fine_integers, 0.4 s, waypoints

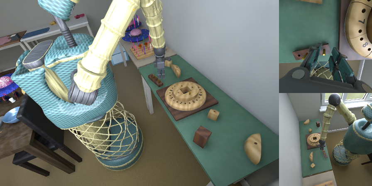R 549 79 104, 0 0 -100, -16 -99 0, 34. Base. Camera 334 -764 803, 1 71 -71, 97 -17 -15
54924,7875,10412,-31296,2497,-69,3365,0,0,0

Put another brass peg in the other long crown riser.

54802,8008,6918,-31289,2538,-87,3365,-1,0,-4
